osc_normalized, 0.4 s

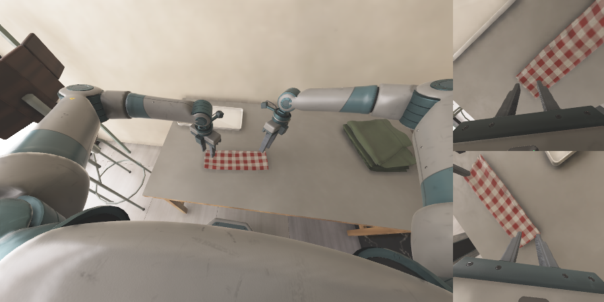R 553 -121 74, -20 14 -97, 74 -63 -24, 38. L 497 152 65, 1 2 -100, -47 -88 -2, 46. Base. Head 8 58. Camera 124 10 697, 52 7 -85, 14 -99 0

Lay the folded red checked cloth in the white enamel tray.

[-0.081, 0.002, -0.026, -0.099, -0.108, -0.372, 0.41, -0.034, -0.010, -0.004, -0.021, 0.014, 0.321, 0.29, 0.000, 0.000, 0.000, 0.000, 0.000]
